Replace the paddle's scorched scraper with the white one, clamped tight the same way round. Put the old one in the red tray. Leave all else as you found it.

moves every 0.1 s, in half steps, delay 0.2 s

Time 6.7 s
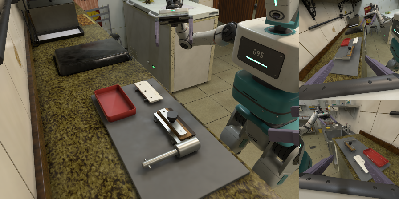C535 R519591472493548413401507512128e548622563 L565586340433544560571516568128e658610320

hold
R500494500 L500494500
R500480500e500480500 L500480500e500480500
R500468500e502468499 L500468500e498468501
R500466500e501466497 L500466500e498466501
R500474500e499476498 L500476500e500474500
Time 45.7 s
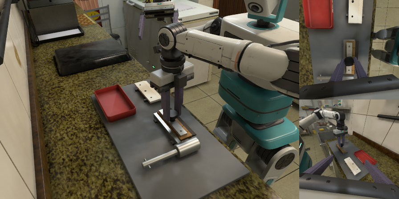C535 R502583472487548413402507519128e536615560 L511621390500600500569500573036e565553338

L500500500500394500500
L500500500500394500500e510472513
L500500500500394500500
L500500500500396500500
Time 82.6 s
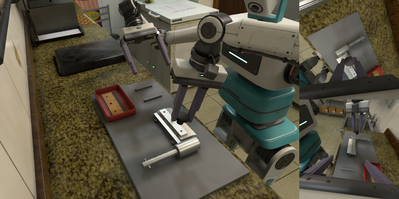C535 R496600439532567433410501457128e507606528 L514609377482598501402483492036e585543330

L486530556499500478500e433498561
L492536530500500488500
L496534509
L498522501
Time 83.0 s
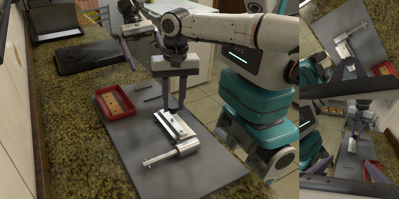C535 R495599441533567433410501457128e507605529 L511614390500600500400500492036e570542343

R500500500
L500500500
hold
hold
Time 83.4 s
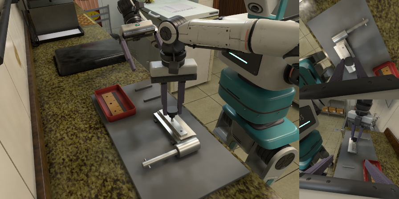C535 R495599441533567433410501457128e507605529 L511617390500600500400500492036e569543343

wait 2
L500500500
L500504500499500498500
L500508500
L500510500
L500510500
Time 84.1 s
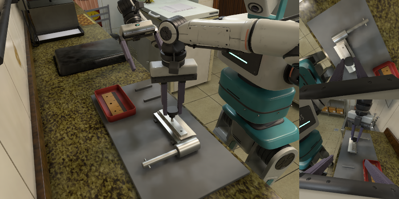C535 R495599441533567433410501457128e507605529 L511617390500600500400500492036e569543343

L502510499
L500510500
L500510500
L500508500
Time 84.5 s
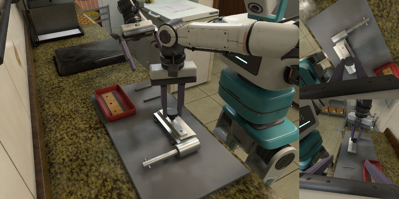C535 R495599441533567433410501457128e507605529 L511619390500600500400500492036e568544343

hold
hold
L500502500500544500500
L500502500500588500500
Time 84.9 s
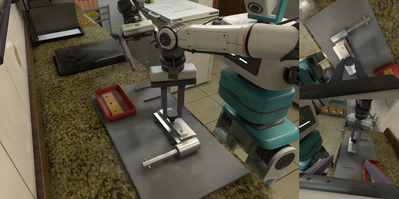C535 R495599441533567433410501457128e507605529 L511621390500600500400500492036e568544343

L500502500502600499500
L500502500500602500500
L500502500500604500500
L500502500502602499500e494520490
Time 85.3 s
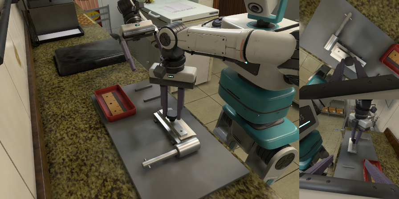C535 R495599441533567433410501457128e507605529 L511621390500600500414500551036e566550340

L500502500500602500500
L500502500500602500500
L500502500502602499500
L500502500500602500500
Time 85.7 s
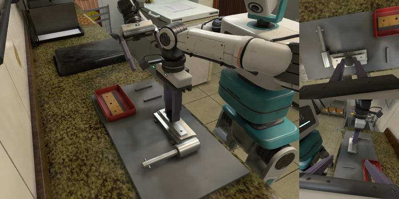C535 R495599441533567433410501457128e507605529 L511621390500600500476500597036e565554338

L500502500500602500500
L500502500499602498500e495514499
L500502500500602500500
L500502500500602500500
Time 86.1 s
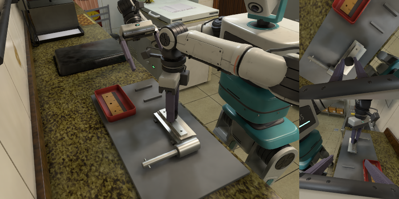C535 R495599441533567433410501457128e507605529 L511621390500600500543500590036e564558337

L500502500500602500500
L500502500500604500500
L500502500500604500500e495512499
L500502500500602500500
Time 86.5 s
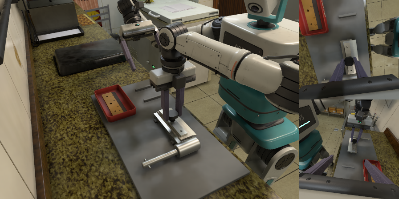C535 R495599441533567433410501457128e507605529 L511621390500600500597500524036e562563336

L500502500500602500500
L500502500500602500500
L500502500500602500500
L500502500500602500500e497510499
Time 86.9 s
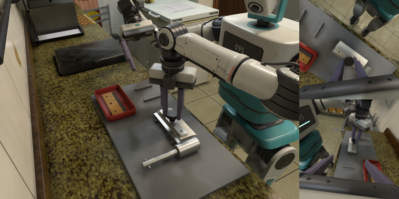C535 R495599441533567433410501457128e507605529 L511621390500600500585500448036e561566336

L500502500500602500500
L500502500500602500500
L500502500500602500500
L500502500500596500500
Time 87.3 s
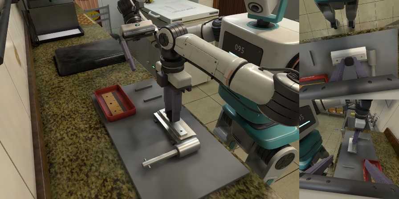C535 R495599441533567433410501457128e507605529 L511621390500600500524500403036e560569336

L500502500500560500500
hold
hold
L500502500500500500500
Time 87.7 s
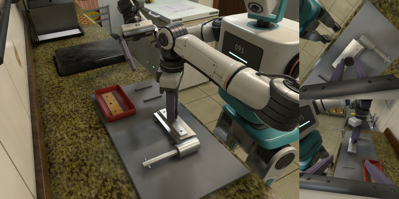C535 R495599441533567433410501457128e507605529 L511621390500600500468500405036e559571336

L500502500500500500512
hold
hold
hold
L500500500501492502500
